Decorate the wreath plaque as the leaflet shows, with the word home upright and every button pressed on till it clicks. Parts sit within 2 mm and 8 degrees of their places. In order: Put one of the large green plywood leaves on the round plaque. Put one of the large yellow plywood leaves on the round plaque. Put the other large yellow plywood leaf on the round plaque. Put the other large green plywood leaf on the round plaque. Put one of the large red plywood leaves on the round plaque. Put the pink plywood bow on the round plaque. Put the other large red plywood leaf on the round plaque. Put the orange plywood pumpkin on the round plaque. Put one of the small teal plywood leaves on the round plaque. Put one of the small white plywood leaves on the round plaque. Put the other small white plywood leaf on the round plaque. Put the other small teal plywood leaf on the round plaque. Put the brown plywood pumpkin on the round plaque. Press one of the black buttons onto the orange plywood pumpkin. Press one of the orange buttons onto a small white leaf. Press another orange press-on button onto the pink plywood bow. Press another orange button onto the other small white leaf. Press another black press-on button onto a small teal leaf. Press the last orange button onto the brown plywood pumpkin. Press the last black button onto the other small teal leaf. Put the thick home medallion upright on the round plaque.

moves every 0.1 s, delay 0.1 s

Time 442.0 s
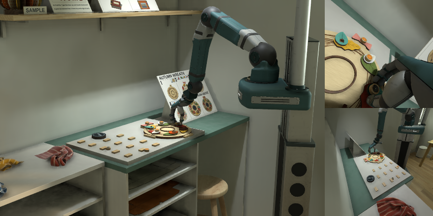C514 R515656809500600500435500576033t515523624i524569626m506573625e553518771

Rm500496500
hold
hold
Rt501501500i500502500
Rt520505500i501513500m500508502
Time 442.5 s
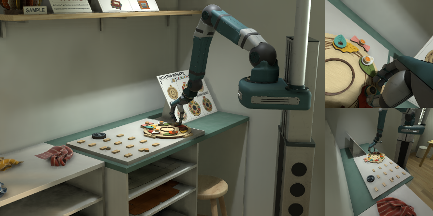C514 R515653809500600500435500576030t515524624i524569626m506570625e553516770

Rt542528490i502539496m500527505
Rt548547474i502560481m499557495
Rt529560460i501554474m498567479
Rt496556459i500529481m498547478
Rt486536472i500511490m499520486
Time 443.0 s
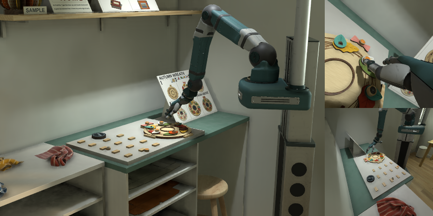C514 R515653809500600500435500576041t572579593i527634606m505636617e553516770

Rt494512490i500504496m500509492
Rt498498502i495489510m499493506
Rt497483511i490457526m499451519
Rt487470513i492426525m500408499
Rt475460506i496426511m502412459
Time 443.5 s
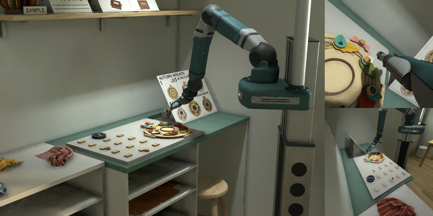C514 R515653809500600500435500576007t556592584i519613621m504614625e553516770

Rt469461496i499455500
Rt478473493
Rt489485496i500493498
Rt495496497i501493498m500499498
R500499499t498498499i501493498m500500496
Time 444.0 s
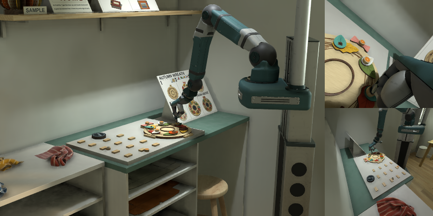C514 R515653809500600500435500576000t524546582i516553626m506543578e553516770

R498493496t498498499i501492498
R492489490500498500500i501492497
R479490478500493500500t499499499i500497499
R468495467500490500500t499500499i500502501
R462499460500488500500t499500499
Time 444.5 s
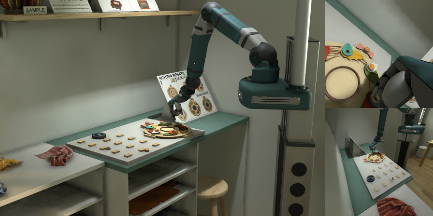C514 R510650803500600500430500572000t522544581i518545624m506543575e552513766

R459500458500487500500i500502501
R458500457500487500500
R458500457500488500500
R458500456500488500500
R459500456500488500500
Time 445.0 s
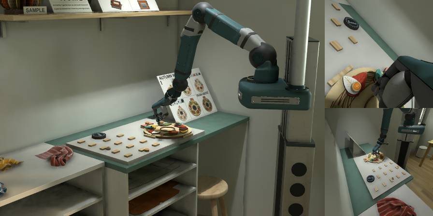C514 R491650784500600500417500556000t521544580i518547624m506543575e541514754

R458500456500488501500
R458500455500488501500
R458500455500489500500
R459500456499489500500
R459499456500489500500
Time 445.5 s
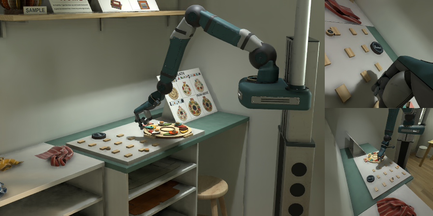C514 R469650759500600500406500535000t521544580i518547624m506543575e532516741

R458499456500490501500
R458500455500490501500
R459500455500491501500
R459500455500491500500
R459499456500491500500
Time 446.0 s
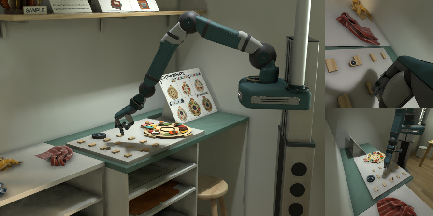C514 R448650736500600500402500517000t521544580i518547624m506543575e525523728

R460499458500492500500
R466501463500493501500
R476503473
R487505484500498501500
R494503493
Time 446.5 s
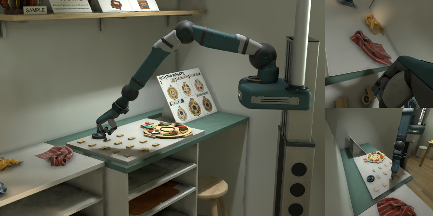C514 R431650718500600500400500506000t521544580i518547624m506543575e520532717

hold
R500499499500500500500
hold
R500500500
R500503501
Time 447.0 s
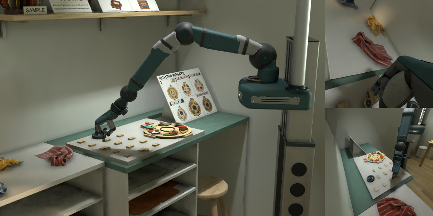C514 R431651717500600500400500505000t521544580i518547624m506543575e520534716

R500510500
R500517500
R501521499
R501520500
R501514500
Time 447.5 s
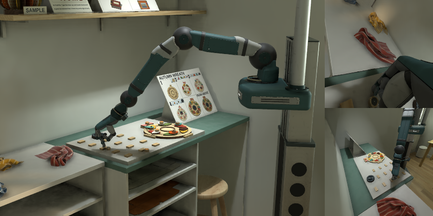C514 R431658717500600500400500505000t521544580i518547624m506543575e519539716

R500507501
R501503502
R503500504
R505499505500501500500
R505499506
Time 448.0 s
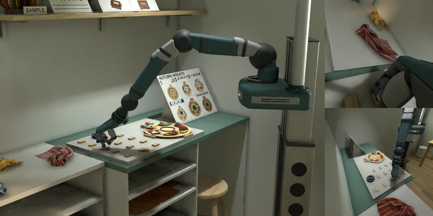C514 R431661718500600500400500505000t521544580i518547624m506543575e518542717

R506501507500502500500
R506501508
R507500508
R508500508500501500500
R507499507500502500500
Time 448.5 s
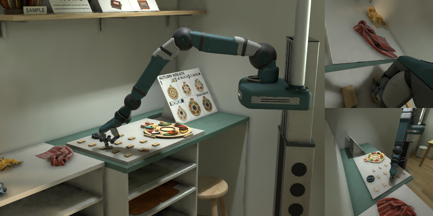C514 R435661722500600500400500507000t521544580i518547624m506543575e519540719

R507500507
R506500507500501500500
R507500506500501500500
R505500505500501500500
R503499503
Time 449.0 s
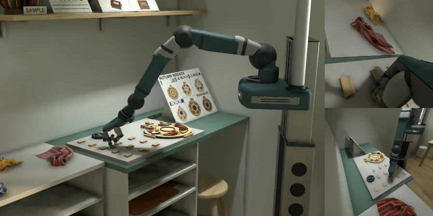C514 R438661725500600500400500510000t521544580i518547624m506543575e519537721

R500498501
R498495499
R499488498
R500482499
R500478500
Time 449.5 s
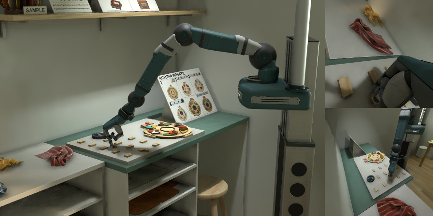C514 R438658725500600500400500510000t521544580i518547624m506543575e520535721

R500480500
R500488500
hold
hold
R507499497
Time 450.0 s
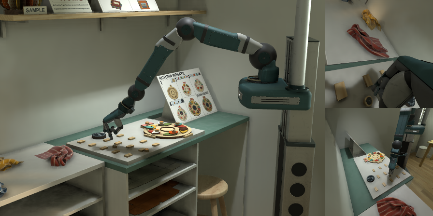C514 R438651725500600500400500510000t521544580i518547624m506543575e522529721

R516499494500499500500
R529499489500498500500
R540500484500498500500
R548500481500497500500
R550500480500497500500
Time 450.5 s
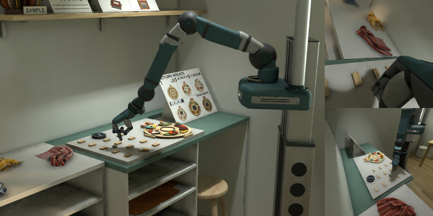C514 R449651721500600500400499508000t521544580i518547624m506543575e524523719

R549500480500497499500
R546501481500497499500
R535501485
R523500490500498499500
R510500495500499499500
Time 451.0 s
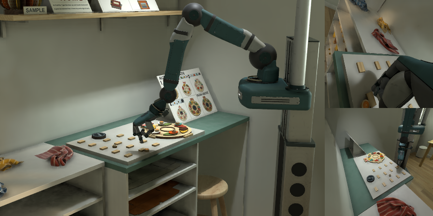C514 R474651712499600500400499503000t521544580i518547624m506543575e528514715

hold
hold
hold
R500508499
R499516499
R498521499
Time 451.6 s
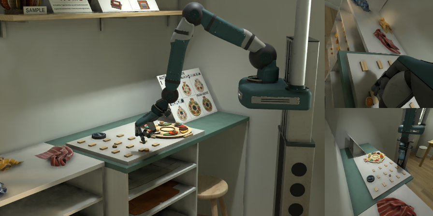C514 R476652711500600500400500502000t521544580i518547624m506543575e528514714

R499521499
R500515500
R500508500
R501504502
R503501503
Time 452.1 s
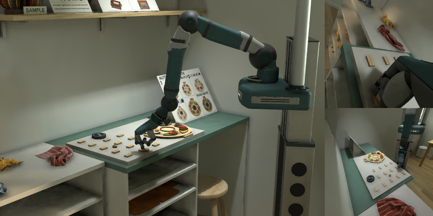C514 R475661711500600500400500502000t521544580i518547624m506543575e524522714

R504500505500501500500
R505499506500502500500
R505500507
R506500507500502500500
R506500508500502500500
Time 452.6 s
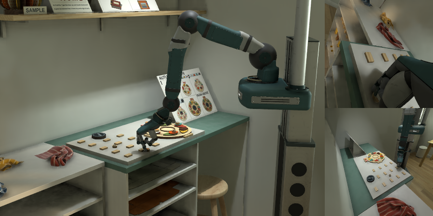C514 R477661713500600500400500504000t521544580i518547624m506543575e524522715

R506500508500502500500
R506500508500502500500
R506500508500502500500
R505500508500502500500
R505500509500502500500
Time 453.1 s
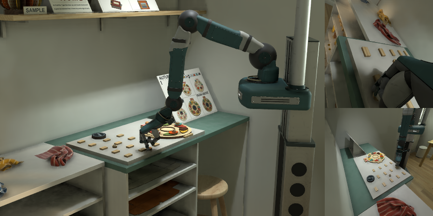C514 R480661717500600500400500507000t521544580i518547624m506543575e525521718

R504500509500502500500
R504500508
R503500506500501500500
R502499505500501500500
R500498502
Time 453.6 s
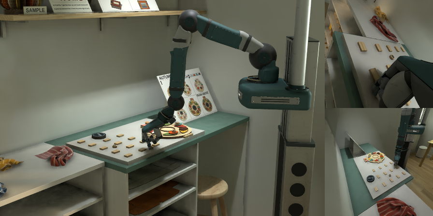C514 R482661721500600500401500510000t521544580i518547624m506543575e525521721

R499496499
R499490498
R500483499
R500478500
R501479500
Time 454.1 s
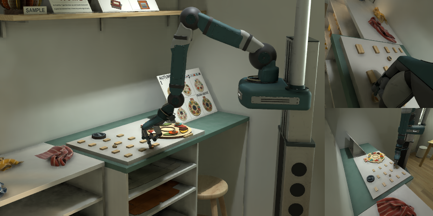C514 R482657721500600500401500511000t521544580i518547624m506543575e527517720

R500486500
hold
hold
hold
Rt500500502i499504501
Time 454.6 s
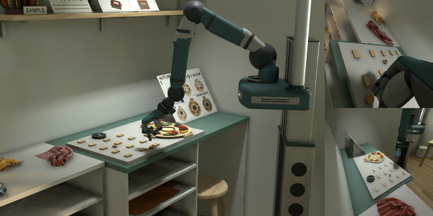C514 R482651721500600500401500511000t521544580i518547624m506543575e530512720

Rt499498518i499517504m500501511
Rt497481538i501537504m499514534
Rt495458540i503547500m499537546
Rt495448523i506537497m501557536
Rt497464506i506523496m502548515
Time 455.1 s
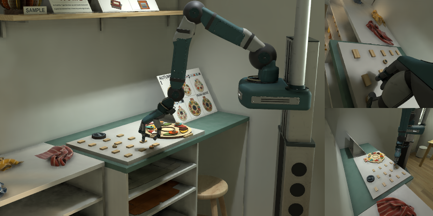C514 R482651721500600500401500511045t517516623i519586629m505567618e530512720

Rt499482498i504515496m501527502
Rt500493498m500510499
hold
R501499502t500512501i500496499m500491500
R504497509500502500500t500517502i500491500m500488500
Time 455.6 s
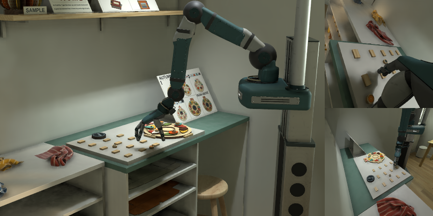C514 R482651721500600500401500511096t515489623i523601626m506605625e530512720

R505495514500503500500t500515501i500491500m500488500
R504497510t500512500i501491499m500488500
R502499504500501500500t500511500i501490500m500488500
Rt500512500i500490500m500488500
Rt500511500i500488500m500488500
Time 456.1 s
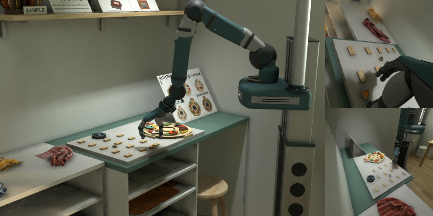C514 R484650725500600500401500514061t515510625i524587625m506586625e531511722

Rt500509500i500488500m500488500
Rt500500499i500496500m500496500
Rt500507498i499496499m500496499
Rt500503500i500496500m500496500
hold
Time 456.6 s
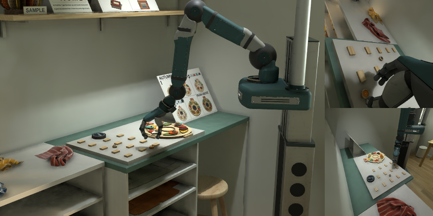C514 R484650725500600500401500514035t515523624i523573625m506572625e531511723

Rt500502500i500498500m500498500
Rt501514497i499492498m500493498
R500501500t500501500i500499500m501500500
R500508500t500497501
R499517501m500503501
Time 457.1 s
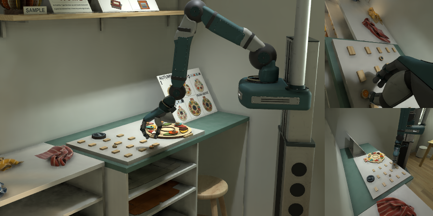C514 R484650725500600500401500514023t515529623i523567625m506567625e531511722

R499523501
R499524501
R501518500t500499500
R500510500
R500504500
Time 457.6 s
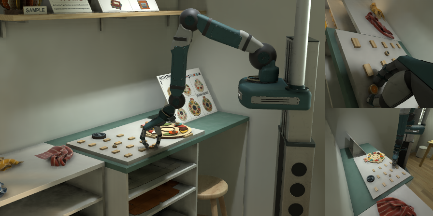C514 R484660726500600500401500514029t515525624i524569626m506569625e526520723

hold
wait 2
Rt500505500i500495500m500495500
hold
Rt500505500i500494500m500495500
Rt500504500i500494500m500495500
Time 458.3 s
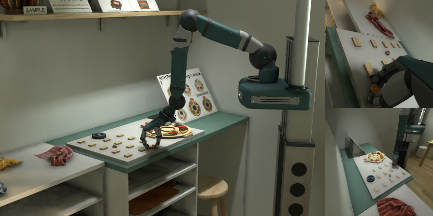C514 R483661726500600500401500514022t515528624i524565626m506565625e525521723

Rt500504500i500494500m500495500
Rt500499500i500499500m500495500
Rt500503499i499498499m500499499
Rt500508497i499497498m500498498
Rt500507498i500498499m500500499
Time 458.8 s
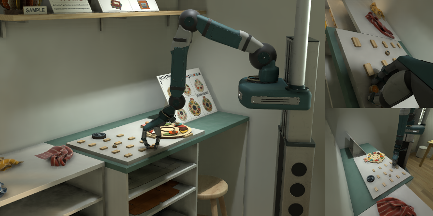C514 R483661726500600500401500514017t515529625i524561626m506561626e525521723

R500498500t500505499
R500494500i500497499m500498499
R500490500
R500488500
R500487500t501505499
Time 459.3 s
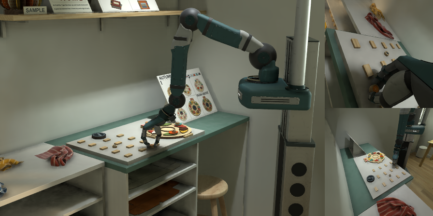C514 R484659726500600500401500514016t515530624i524561625m506562625e526519723

R500490500
hold
R500499500
Rt501506499
hold
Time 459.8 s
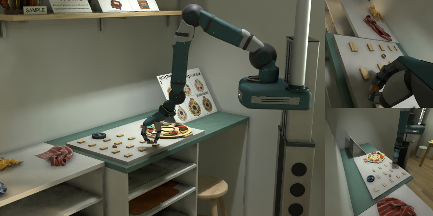C514 R484655726500600500401500514016t515530624i524561625m506562625e528515723

R501497502
R503491505500501500500
R509488513500504500500t500506498m500497499
R518491528500508500500
R527495542500512500500
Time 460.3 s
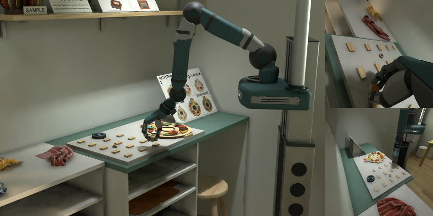C514 R485652728500600500401500516015t516531624i524561625m506562625e530512724

R532498550500514500500
R534499553500516500500
R534499553500516500500
R535499554500516499500
R535499554500516499500
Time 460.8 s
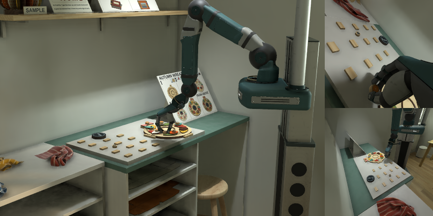C514 R500650752499600499409500541015t515531624i524561625m506562625e536510741

R535499555500517500500
R535499555501517500500
R534500553501516500500
R531502548500514500500
R525505538500511500500
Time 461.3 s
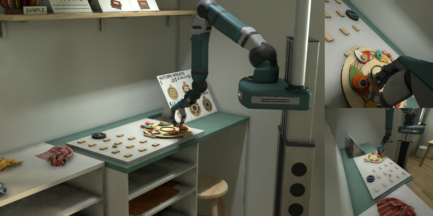C514 R517650779499600499424500565015t515531624i524561625m506562625e548509758

R515507521500506500500
R506507508
hold
R501501502501500500500
R501500501
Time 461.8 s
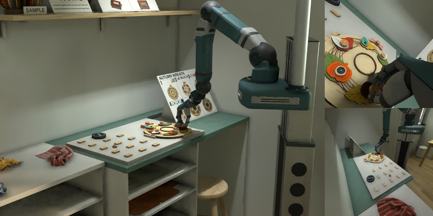C514 R523653789500600499432500573015t515531624i524561625m506562625e551512765

hold
hold
R500501499
R501502499499500499500
R501503500
R500503501
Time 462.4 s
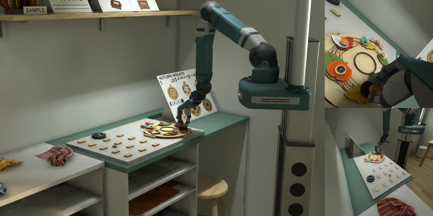C514 R523653789500600499431501573015t515531624i524561625m506562625e551513765

R500503500
R500503500
hold
R500502500
hold
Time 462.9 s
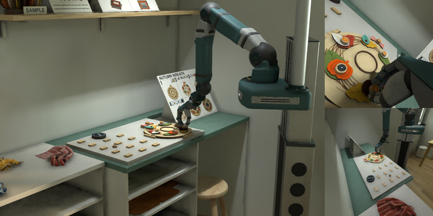C514 R523655789500600499432501573015t516531624i524561625m506562625e551514766

hold
hold
Rt501508498i498495499m500496499
Rt502516495i498491498m500492497
Rt503525491i497487496m499488495
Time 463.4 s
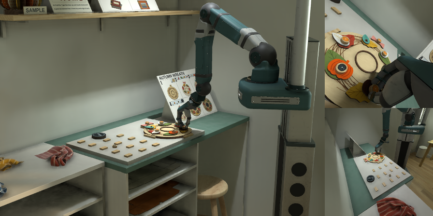C514 R523655789500600499432501573015t516531624i524561625m506561625e551514766

R500501500
R500502500t502525491i498487495m499488495
R500503500i498486495
R500505501
R500505501
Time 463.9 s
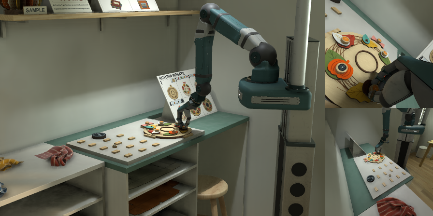C514 R523655789500600499432501573013t516532624i524560625m505560625e551515766

R500505500
hold
hold
R501503500t500513496i499494498m500495498
R501501501t501500500i501500500m500499500
Rt500498500i500502500m500502500
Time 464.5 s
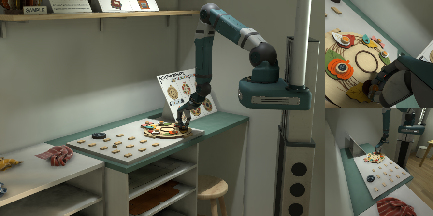C514 R523656789500600499432501573013t516532624i524560625m505560625e550515766

R500501500t500496500i499504500m500504500
Rt499493500i499509500m500509500
Ri500510500
Rt499497500i500510500m501505500
R500496500i500507500
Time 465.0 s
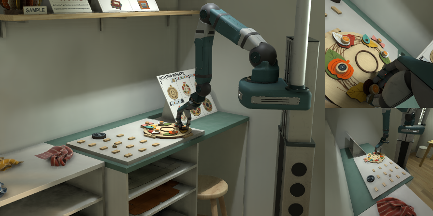C514 R523656789500600499431501573029t516524625i524568625m505568625e551515766

R498489499i499504500m501502500
R488485492500496500500i500499500m500501500
R473488480500491500500i500497500m500500501
R461493471500488500500i500496500m500499500
R454497467500486500500m500499500
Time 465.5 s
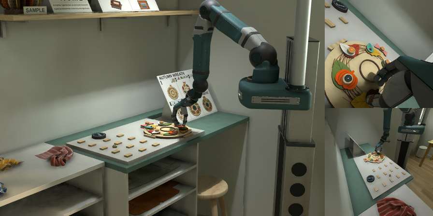C514 R516650784500600499426501567032t516524624i524571625m506570625e549510761

R451499466500486500500
R451499465500486501500
R450499464500487501500
R450500464500487500500
R450500464500488500500
